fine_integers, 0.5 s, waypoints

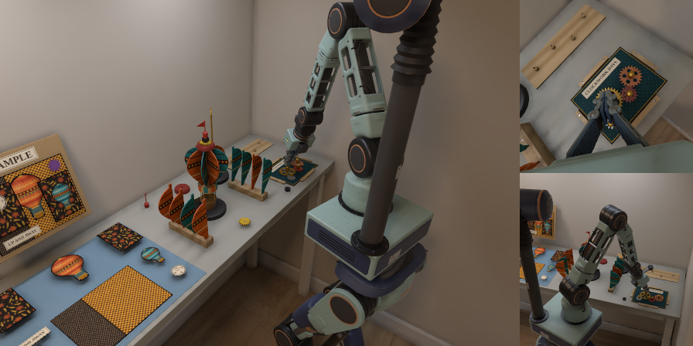R 488 -159 55, 45 -15 -88, -33 -95 -1, 0. Base. Camera -421 797 794, 64 -57 -52, -65 -76 3
48837,-15864,5478,29331,-4952,7501,0,0,0,0

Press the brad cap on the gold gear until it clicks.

48545,-15734,3797,29342,-4951,7476,29,13,-17,1
